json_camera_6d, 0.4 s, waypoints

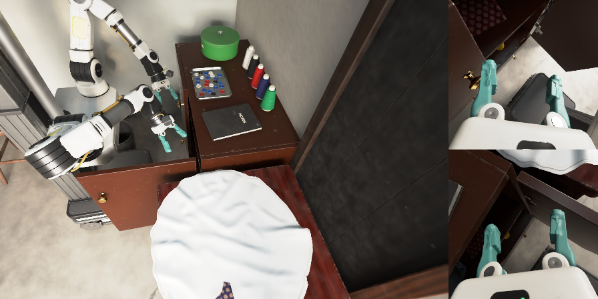R -176 -29 876, 50 76 42, -53 65 -54, 72. L -261 -230 1121, 37 90 24, -73 44 -52, 72. Camera 1514, 7 -61 -79
{"right": {"position": [-0.176, -0.029, 0.876], "rotation": [0.681, -0.049, -0.731, -0.534, 0.649, -0.542], "gripper": 0.072}, "left": {"position": [-0.261, -0.230, 1.121], "rotation": [0.571, -0.017, -0.820, -0.733, 0.438, -0.520], "gripper": 0.072}}

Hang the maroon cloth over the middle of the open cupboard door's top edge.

{"right": {"position": [-0.190, 0.018, 0.751], "rotation": [0.613, -0.069, -0.787, -0.592, 0.620, -0.515], "gripper": 0.072}, "left": {"position": [-0.225, -0.140, 1.074], "rotation": [0.658, 0.127, -0.743, -0.676, 0.535, -0.507], "gripper": 0.072}}
